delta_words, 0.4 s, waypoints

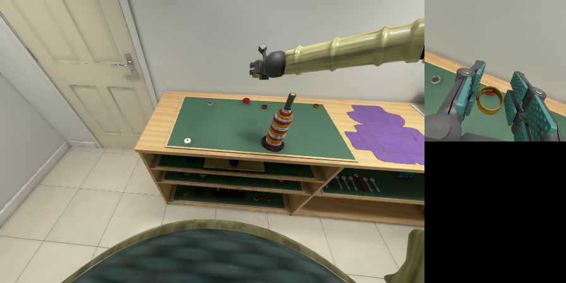R 216 351 787, -3 46 89, 100 0 4, 40. Base. Camera 688, 0 74 67, 100 0 0

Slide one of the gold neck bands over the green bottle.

R right 63 up 42 near 102 ccw 6 close 1
